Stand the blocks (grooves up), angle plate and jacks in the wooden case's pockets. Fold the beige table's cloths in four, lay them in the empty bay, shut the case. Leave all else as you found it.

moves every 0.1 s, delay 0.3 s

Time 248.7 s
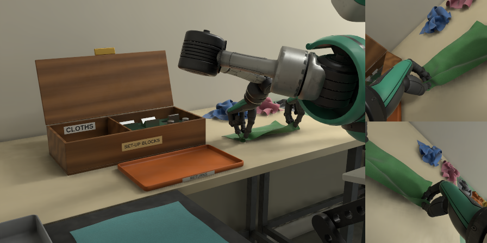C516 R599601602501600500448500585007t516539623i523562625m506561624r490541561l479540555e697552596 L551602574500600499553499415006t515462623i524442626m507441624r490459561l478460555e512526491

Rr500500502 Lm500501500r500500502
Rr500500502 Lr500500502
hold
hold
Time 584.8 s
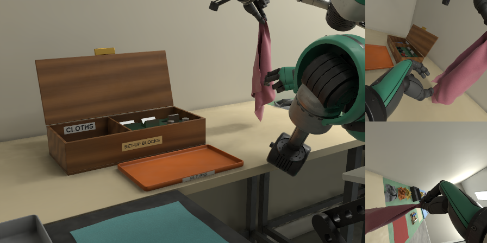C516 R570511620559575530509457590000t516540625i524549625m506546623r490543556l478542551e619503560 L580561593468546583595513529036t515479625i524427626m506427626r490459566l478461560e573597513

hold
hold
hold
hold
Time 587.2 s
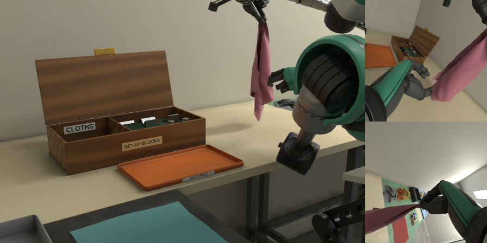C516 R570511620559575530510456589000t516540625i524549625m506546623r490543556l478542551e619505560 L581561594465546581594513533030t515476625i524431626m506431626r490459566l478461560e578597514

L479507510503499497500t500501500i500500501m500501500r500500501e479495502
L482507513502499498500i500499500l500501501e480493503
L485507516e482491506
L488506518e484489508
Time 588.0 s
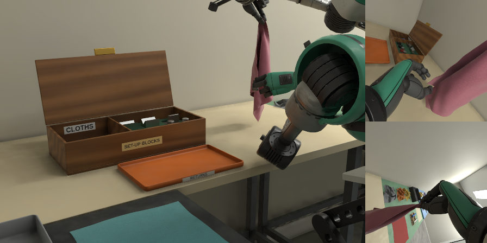C516 R570511620559575530510456589000t516540625i524549625m506546623r490543556l478542551e619504560 L569566602464543583593507537024t515473624i524434625m506434625r490460566l479461560e565592516

hold
hold
hold
hold
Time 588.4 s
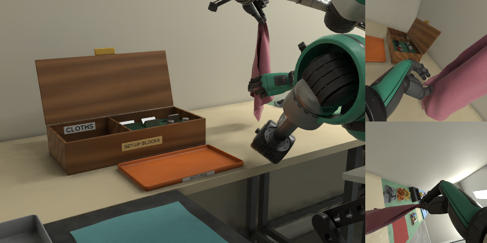C516 R570511620559575530510456589000t516540625i524549625m506546623r490543556l478542551e619505560 L567567607464543583593507537024t515473624i524433625m506434625r490460566l479461560e561589518

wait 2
Lt500496500i500505500m500504500
hold
Lt500496500i500505500m500504500
Lt500497500i500505500m500504500
Lt500497500i500505500m500504500
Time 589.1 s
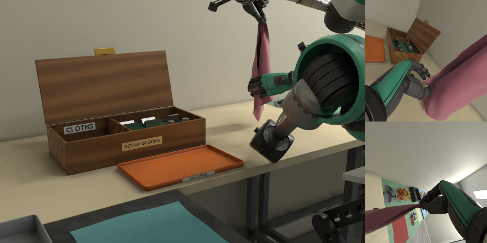C516 R570511620559575530510456589000t516540625i524549625m506546623r490543556l478542551e618505560 L567568607464544583593507537023t515472624i524434625m506434625r490460566l479461560e561589519

Lt500497500i500505500m500504500
Lt500496500i500505500m500504500
Li500505500m500504500
Lt499496500i500505500m500504500
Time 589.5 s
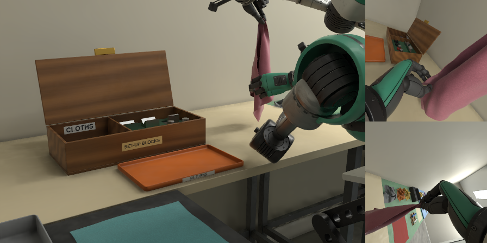C516 R570511620559575530510456589000t516540625i524549625m506546623r490543556l478542551e618505560 L567568607464544583593507537012t515467624i524441625m506440625r490460566l479461560e561589518

Lt499496500i500504500m500505500
Lt500496500m500505500
Lt500496500i500505499m500505500
Lt500495500m500505500
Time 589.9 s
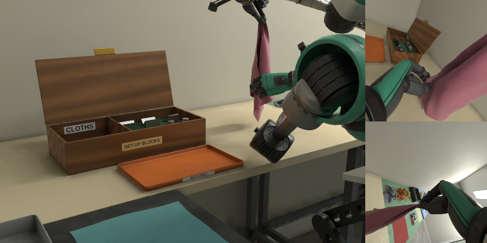C516 R570511620559575530510456589000t516540625i524549625m506546623r490543556l478542551e618505560 L567568607464544583593507537003t515463624i524447626m506445625r490460566l479461560e561589519

Lt500493500m500505500
Lt500494499m499503499
Lt501488496i497507498m499507497r500500498l500499498
Lt501482493i496510496m499510494r500500497l501500497
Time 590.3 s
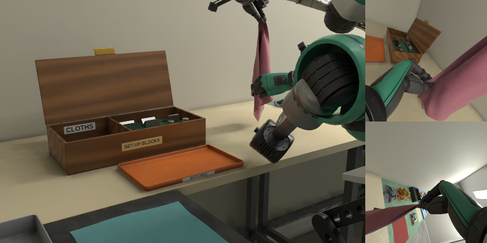C516 R570511620559575530510456589000t516540625i524549625m506546623r490543556l478542551e618505560 L567568607464544583593507537000t515462625i525450626m507449626r490460566l479461560e561589519

Lt502479492i496511496m499511494l501500497
Lr500500497l501500497
Lr500500497
Ll501500498
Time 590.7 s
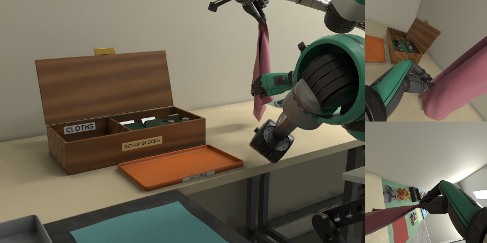C516 R570511620559575530510456589000t516540625i524549625m506546623r490543556l478542551e618505560 L567567607464544583593506537000t515461626i525450626m507450627r490460565l479461558e561589519

Lr500500497l500500498
Ll500500498
Lr500499497l500500498
Lr500499497l500499498
hold
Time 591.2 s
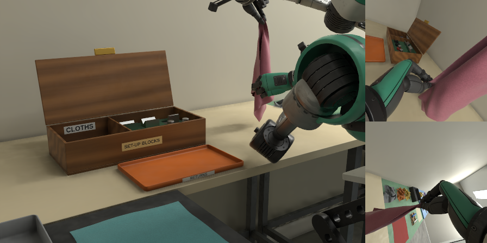C516 R570511620559575530510456589000t516540625i524549625m506546623r490543556l478542551e618505560 L567567607464544583593506537000t515461625i525452625m508451626r490460560l479461554e561589519

Lr500499498l500499499
Ll500499499
R501499499500499501500 L500499500r500499499
R501499499499498501500 L499498499500502500500r499499499l500499499
R503498500498496503500 L497495499501505500500r499498499
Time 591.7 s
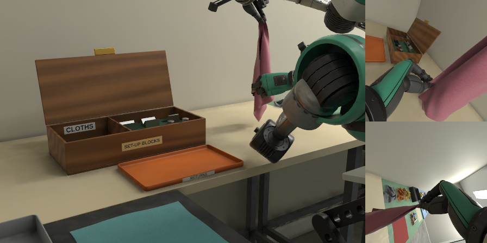C516 R570511620559575530510456589000t516540625i524549625m506546623r490543556l478542551e618505560 L567567607464544583593506537000t515461625i525452625m508451626r490459557l478460552e561589519

R504497500497493505500 L495493498501508500500
R507495500496490508500 L493490497500511499500
R509495499494487510500 L492488496500514499500
R509495499493485511500 L491486496500517499500
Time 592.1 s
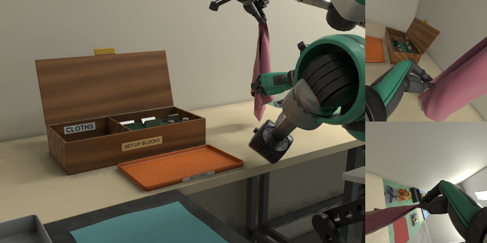C516 R570511620557576531508457590000t516540625i524549625m506546623r490543556l478542551e621502562 L566567607467543584594506534000t515461625i525452625m508451626r490458556l478459551e560589518

R509496500493485511500 L491486496500518499500e475501483
R508496500492486511500 L490486496500518499500
R509495501491487511500 L489488496500517499500
R509495501491487510500 L489490496500517498500
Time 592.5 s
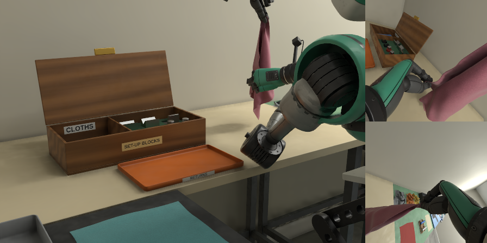C516 R572509620541584534498464593000t516540625i524549625m506546624r490543556l478542551e636494571 L564562606483544588599505516000t515461625i525452625m508451626r490457556l478458551e553591512

R509497501491487509500 L490491496501517498500
R508498501491488509500 L490491496501518499500
R508498501492488509500 L490492496500518499500e479496478
R508499501492489508500 L490492496500517499500e479493480
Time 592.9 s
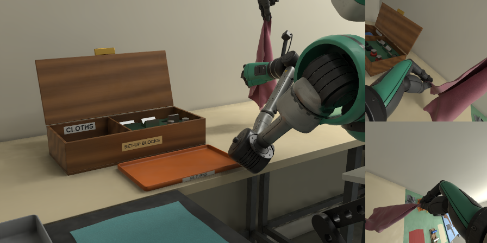C516 R575508621522593530484473595000t516540625i524549625m506546624r490543556l478542551e651493579 L560558604506544590600503492000t515461625i525452625m508451626r490457556l478458551e544591505

R508500502491489508500 L490493497500517498500
R508501502491490507500 L490494497500518498500
R508502502491491507500 L489494497499518499500
R506502501493492505500 L490494497500516499500
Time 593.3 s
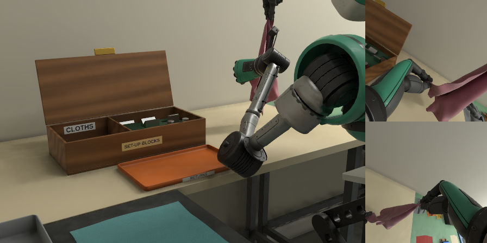C516 R578507621506597522471480594000t515540625i524548625m506547624r490543556l478542551e662495585 L557555603528543586595502468000t514461625i525452625m508451626r490457556l478458551e536590497

R505502501494494504500 L492495498500513499500
R504502500496496503500 L495497498500510499500
R503501501497498502500 L496497499500506499500
L498498499500503500500
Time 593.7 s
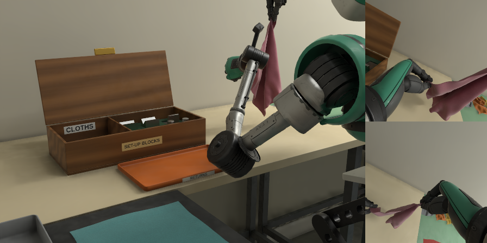C516 R580508621495599511460488591000t515540625i523548625m506547625r490543556l478542551e670499589 L554552602548544576584500447000t514461625i525452625m507451626r490457556l478458551e530587490

L499499500500501500500
R500500499
hold
hold
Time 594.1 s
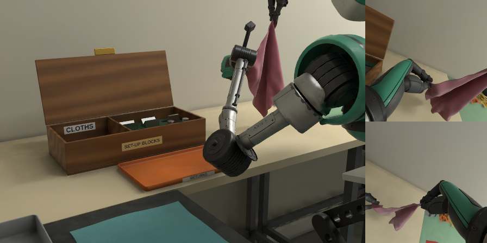C516 R581509621492599506457491590000t515541625i523548625m506547625r490543556l478542551e672501590 L553551601556543571579500438000t514461625i525452625m507451626r490457556l478458551e527586488

hold
hold
hold
hold
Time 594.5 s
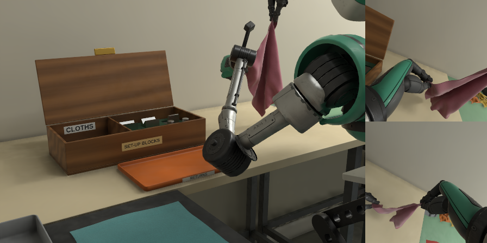C516 R581509621492599506457491590000t515540625i523548625m506547625r490543556l478542551e672501590 L553552601556543571579500438000t514461625i525452625m507451626r490457556l478458551e527586488

hold
hold
hold
hold
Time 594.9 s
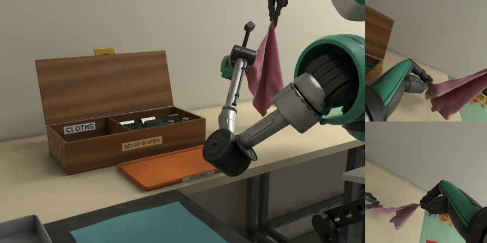C516 R581509621492599506457491590000t515540625i523548625m506547625r490543556l478542551e672501590 L553552601556543571579500438000t514461625i525452625m507451626r490457556l478458551e527586488

hold
hold
hold
hold
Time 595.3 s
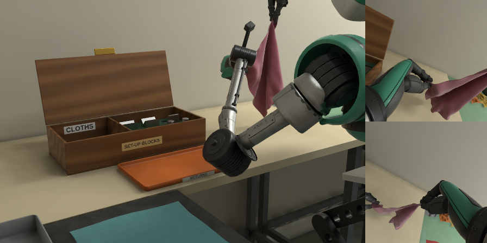C516 R581509621492599506457491590000t515540625i523548625m506547625r490543556l478542551e672501590 L553552601556543571579500438000t514461625i525452625m507451626r490457556l478458551e527586488

hold
hold
hold
hold
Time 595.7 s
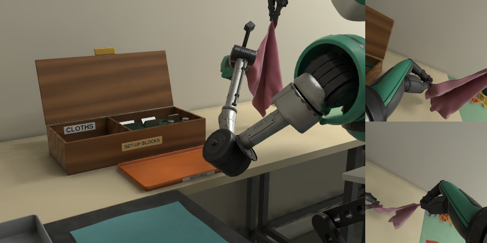C516 R581509621492599506457491590000t515540625i523548625m506547625r490543556l478542551e672501590 L553552601556543571579500438000t514461625i525452625m507451626r490457556l478458551e527586488

hold
hold
hold
Le488488494
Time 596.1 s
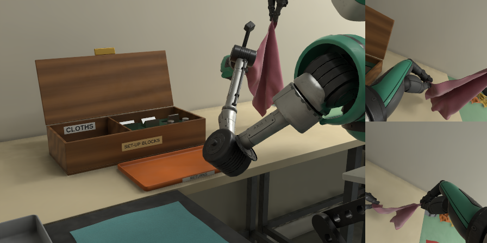C516 R581509621492599506457491590000t515540625i523548625m506547625r490543556l478542551e672501590 L553552601556543571579500438000t514461625i525452625m507451626r490457556l478458551e527586488

Le476474488
L500498499e470464485
Le473462485
Le477461487
Le480462488
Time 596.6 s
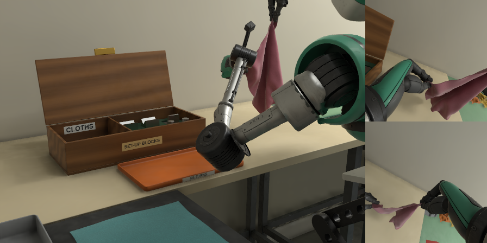C516 R581509621492599506457491590000t515540625i523548625m506547625r490543556l478542551e672501590 L553552601556543571579500438000t514461625i525452625m507451626r490457556l478458551e523581485

L499499500e483463490
Le486464491
Le489465492
L500499499e492467493
